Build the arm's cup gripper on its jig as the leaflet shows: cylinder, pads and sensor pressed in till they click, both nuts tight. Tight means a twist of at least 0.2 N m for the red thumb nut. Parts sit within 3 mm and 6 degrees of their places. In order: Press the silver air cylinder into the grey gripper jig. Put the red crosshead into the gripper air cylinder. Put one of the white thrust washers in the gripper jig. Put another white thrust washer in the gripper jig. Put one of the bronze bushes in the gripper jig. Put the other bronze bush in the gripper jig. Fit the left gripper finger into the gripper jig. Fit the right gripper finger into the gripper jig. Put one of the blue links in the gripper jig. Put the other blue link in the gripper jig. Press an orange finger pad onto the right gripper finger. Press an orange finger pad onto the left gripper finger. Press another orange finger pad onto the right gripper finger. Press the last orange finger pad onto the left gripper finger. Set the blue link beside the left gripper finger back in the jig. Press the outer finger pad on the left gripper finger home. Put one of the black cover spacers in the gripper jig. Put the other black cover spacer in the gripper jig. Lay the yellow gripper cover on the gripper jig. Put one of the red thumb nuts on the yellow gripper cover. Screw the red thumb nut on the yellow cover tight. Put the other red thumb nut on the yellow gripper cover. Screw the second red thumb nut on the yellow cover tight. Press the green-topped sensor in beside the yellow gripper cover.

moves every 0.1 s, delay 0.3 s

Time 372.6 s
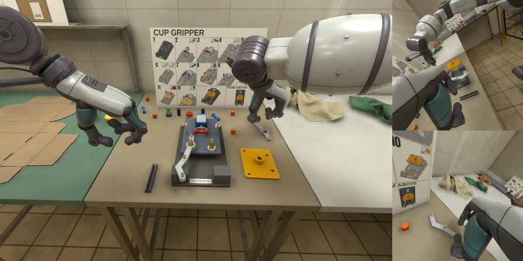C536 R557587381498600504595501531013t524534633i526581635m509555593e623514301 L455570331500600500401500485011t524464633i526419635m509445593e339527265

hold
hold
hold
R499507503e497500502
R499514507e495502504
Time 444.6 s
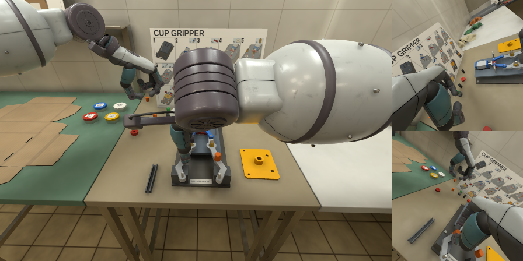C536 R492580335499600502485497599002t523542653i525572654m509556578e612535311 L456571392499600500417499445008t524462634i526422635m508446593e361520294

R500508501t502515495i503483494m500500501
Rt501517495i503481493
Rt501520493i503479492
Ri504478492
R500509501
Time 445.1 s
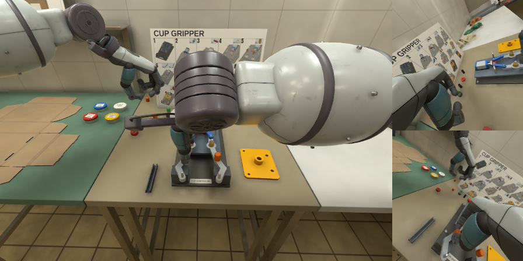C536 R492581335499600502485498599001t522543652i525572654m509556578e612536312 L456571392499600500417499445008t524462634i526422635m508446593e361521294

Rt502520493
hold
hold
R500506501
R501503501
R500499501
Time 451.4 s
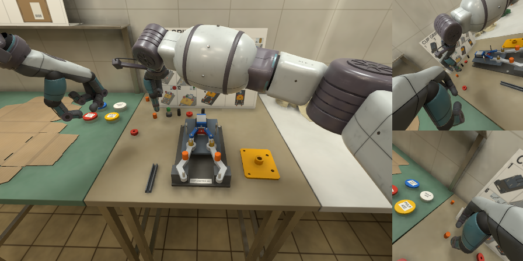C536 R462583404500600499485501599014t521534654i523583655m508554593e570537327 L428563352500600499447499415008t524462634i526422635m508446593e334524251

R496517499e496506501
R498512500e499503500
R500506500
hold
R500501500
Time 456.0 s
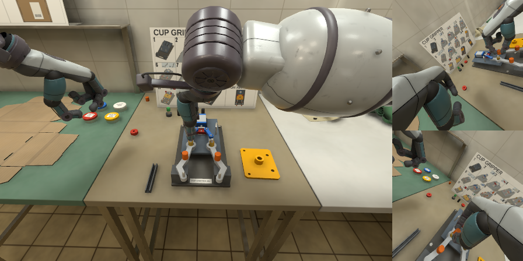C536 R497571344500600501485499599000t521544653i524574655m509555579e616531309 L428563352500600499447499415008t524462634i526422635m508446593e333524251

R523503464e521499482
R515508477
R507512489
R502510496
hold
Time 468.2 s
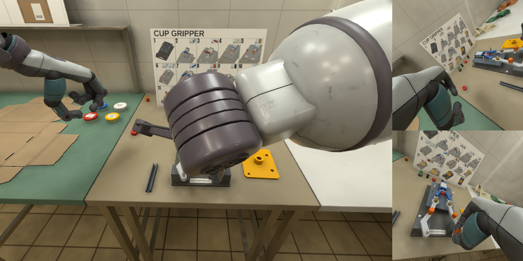C536 R513581320502600505547494588000t520543653i524571654m509556579e610504308 L428563352500600500447499415008t524462634i526422635m508446593e334524252

R500510502
R500507500
R500504499
R500502497
R500499497
R500496498
hold
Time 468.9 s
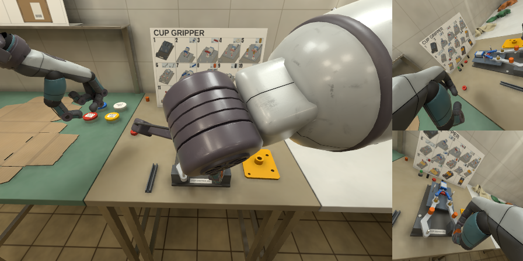C536 R513580319502600505547495588000t520544653i524572654m509556579e610504307 L428563352500600499447499415008t524462634i526422635m508446593e334524251

hold
R500500500
hold
hold
hold
Rt504523492
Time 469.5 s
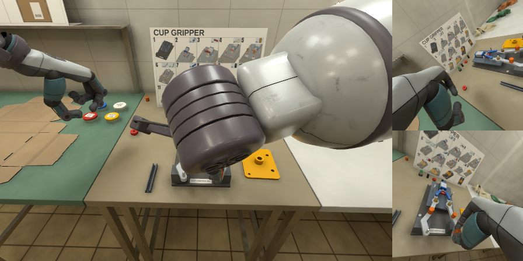C536 R513579319502600504547496588000t520544653i524573654m509556579e610503307 L428563352500600499447499415008t524462634i526422635m508446593e334524251

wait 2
R500501499
R500502499e500499500
R500502500e500499500
Rt503518494i503483494e500499500
Rt501506498i501494498
Rt500499500i500501500
hold
Rt500499500
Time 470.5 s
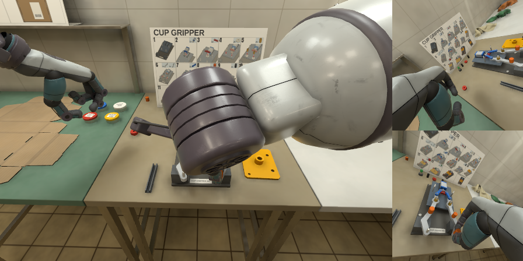C536 R513580318502600504547496588000t520544653i524573654m509556579e610503307 L428563352500600499447499415008t524462634i526422635m508446593e334524251

Ri499500500
Rt500498500i499502500
Rt501494500i499506500m500498503
Ri499506500m500499504
Ri500503500m500499509
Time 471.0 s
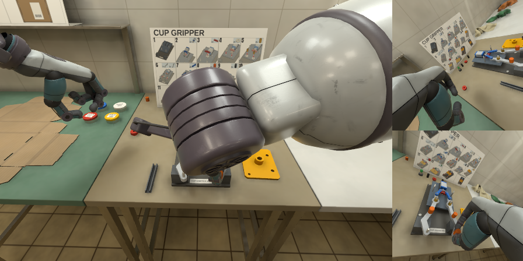C536 R513580318502600504547496588003t520542653i524575655m509556579e610503307 L428563352500600499447499415008t524462634i526422635m508446593e334524251

Rt501499500m500501506
Ri500499500m500500504
Rm500500503
Rm500500503
Rm500500503
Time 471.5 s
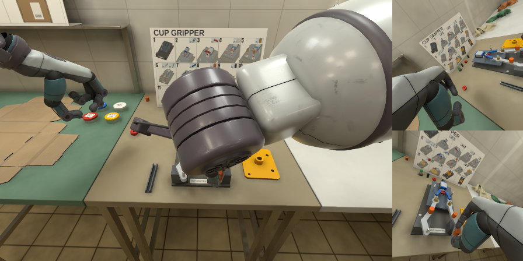C536 R513580318502600504547496588011t521536653i523581655m509555587e610503307 L428563352500600499447499415008t524462634i526422635m508446593e334524251

Rm500500503
R501499501498500501500
R502497501496500502500t500501500i500498500m500500502
R502498501496500502500t500505500i501495500
hold
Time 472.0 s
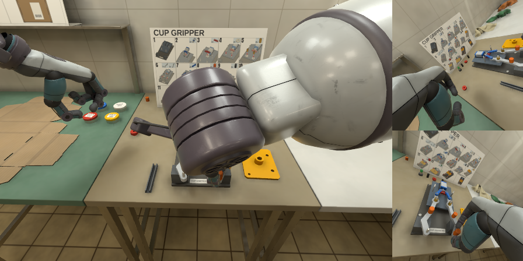C536 R513580318502600503546496588011t521536653i523580655m509554591e610503307 L428563352500600499447499415008t524462634i526422635m508446593e334524251

Rt500504500i501495500
Rt500504500i500495500
Rt500501500i500497500
Rt500503499i500497499m500500499
Rt501506498i501494498m500500497
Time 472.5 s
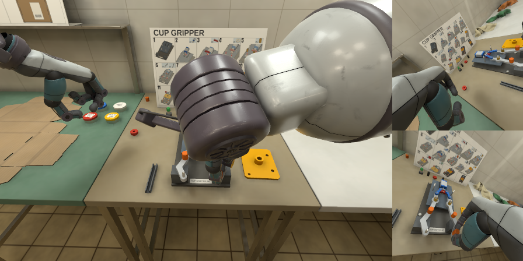C536 R513579319500600499547501589003t521541653i524575655m509554593e613504305 L428563352500600499447499415008t524462634i526422635m508446593e334524251

Rt501509497i501492497m500499496
Rm500500496
Rt501509498i502491497m500500496
Rm500500496
Rm500500496
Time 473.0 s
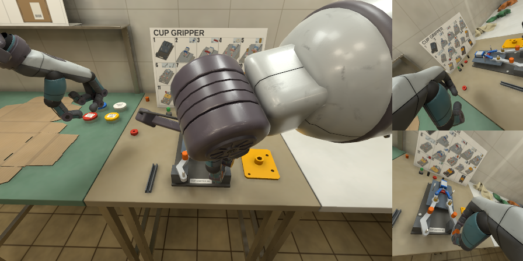C536 R513579319500600499547501589001t521542653i524573655m509554589e613504305 L428563352500600499447499415008t524462634i526422635m508446593e334524251

Rt501511497i501489497m500500496
R500499500t502518494i502482494m500500496
Rt502522492i503478491m500500497
Rt503522492i504477491m500501497
hold
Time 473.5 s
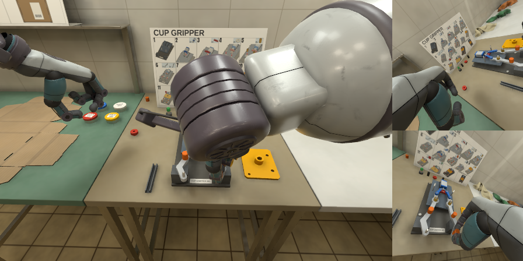C536 R513579319500600499547501589001t521543653i524573655m509554583e613504305 L428563352500600499447499415008t524462634i526422635m508446593e334524251

Rm500501498
hold
hold
R500503501
R500506502
R500507503
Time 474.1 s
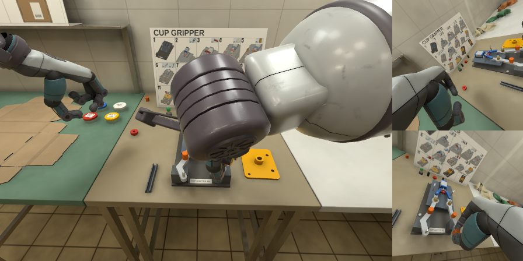C536 R513579319500600499547501588000t521543652i524572655m509556579e613504305 L428563352500600499447499415008t524462634i526422635m508446593e334524251

R500508503
hold
hold
R500507501
hold
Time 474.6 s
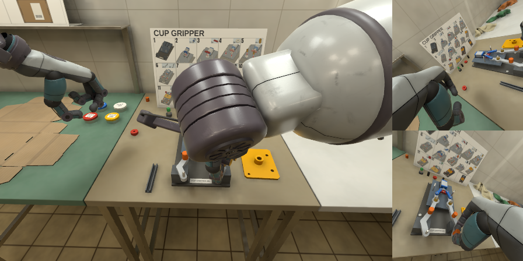C536 R513580320500600500547500588001t520542653i524571654m509556579e613505306 L428563352500600500447499415008t524462634i526422635m508446593e334524251

hold
R500508501
hold
R500509501
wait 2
R500505500
R500502498
R500499498e499494498
R500496497e499494498
R500496498
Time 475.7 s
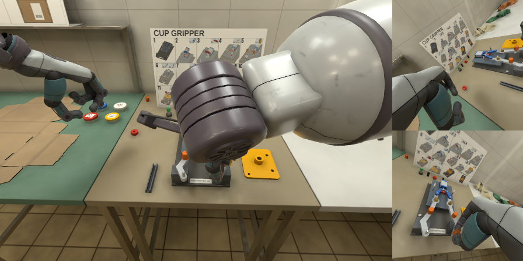C536 R513580320500600500547500588001t520542653i524571654m509556579e612505306 L428563352500600499447499415008t524462634i526422635m508446593e334524251

hold
hold
hold
R501502499
R501503499
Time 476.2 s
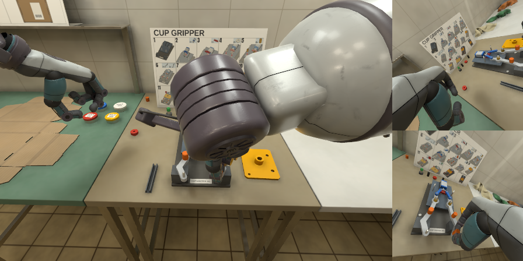C536 R513579319500600499547501588000t521543653i524571655m509556579e612504305 L428563352500600499447499415008t524462634i526422635m508446593e334524251

R501503499
Rt502517495i503483494
Rt501506498i501494498
Rt500499500i500501500
hold
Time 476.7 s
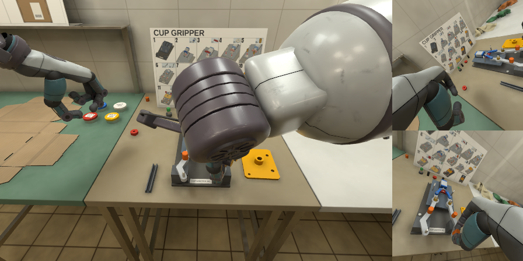C536 R513580319500600499547501588000t521543653i524571654m509556579e613504305 L428563352500600499447499415008t524462634i526422635m508446593e334524251

hold
Rt500499500i500500499
Rt500497500i499502500
Rt500495500i499506500m500499503
Rt501496500i499507500m500500505
Rt501498500i499507500m500499510
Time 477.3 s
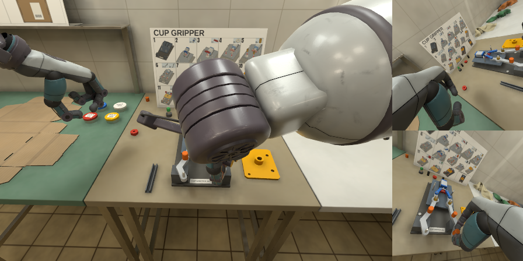C536 R513580319500600499547501589004t521541653i524574655m509556579e613504305 L428563352500600499447499415008t524462634i526422635m508446593e334524251

hold
Ri500501500m500502505
Ri500499501m500500503
Rm500500503
hold
